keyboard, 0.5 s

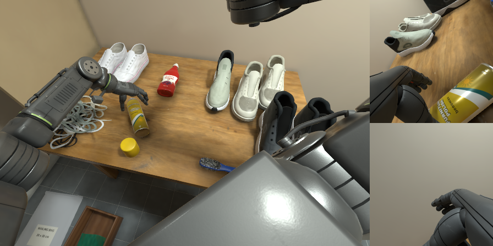R 73 101 468, -53 33 78, 79 -15 60, 81, tips 13 -10 103, 18 89 104, 3 90 105, -11 90 102, -24 88 86. L -197 469 416, 0 100 0, -92 0 -38, 80, tips 13 7 104, 18 -85 105, 3 -86 105, -10 -86 102, -24 -85 88. Camera 544, 0 82 58, 100 0 0

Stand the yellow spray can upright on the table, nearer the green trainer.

L> d2 f34 s1 x1
